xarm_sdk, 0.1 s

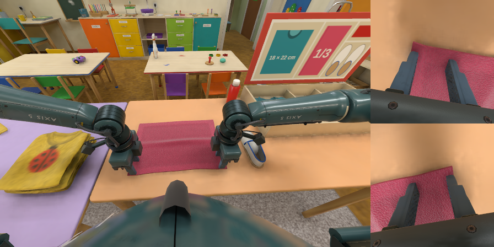R 351 -142 17, -1 0 -100, -100 -1 1, 39. L 344 161 17, -2 0 -100, 100 1 -2, 39. Base. Head -3 45. Camera 110 -4 447, 71 -4 -71, -5 -100 0
right.set_servo_cartesian([351.4, -142.2, 16.8, 179.4, 0.2, -89.4])
right.set_gripper_position(298)
left.set_servo_cartesian([344.2, 160.6, 17.2, -178.9, 0.2, 90.3])
left.set_gripper_position(298)
base.move(0.0, 0.0, 0.0)
head.move(-2.9, 45.1)

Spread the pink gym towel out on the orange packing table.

right.set_servo_cartesian([347.4, -142.0, 15.7, 179.4, 0.2, -89.4])
right.set_gripper_position(352)
left.set_servo_cartesian([340.2, 160.8, 17.2, -178.9, 0.2, 90.4])
left.set_gripper_position(352)
base.move(0.0, -0.1, 0.0)
head.move(-2.8, 45.1)
